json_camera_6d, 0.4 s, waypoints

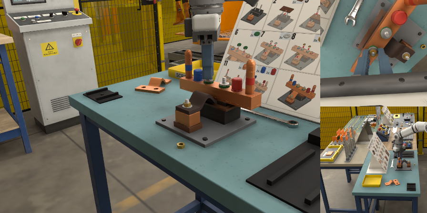R 103 -74 628, 7 93 36, -24 36 -90, 17. Base. Camera 1120, -6 -93 -36
{"arm": {"position": [0.103, -0.074, 0.628], "rotation": [0.968, 0.019, -0.250, -0.239, 0.365, -0.900], "gripper": 0.017}, "base": [0.000, 0.000, 0.000]}

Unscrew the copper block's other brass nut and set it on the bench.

{"arm": {"position": [0.103, -0.074, 0.629], "rotation": [0.716, 0.203, -0.668, -0.695, 0.305, -0.652], "gripper": 0.017}, "base": [0.000, 0.000, 0.000]}
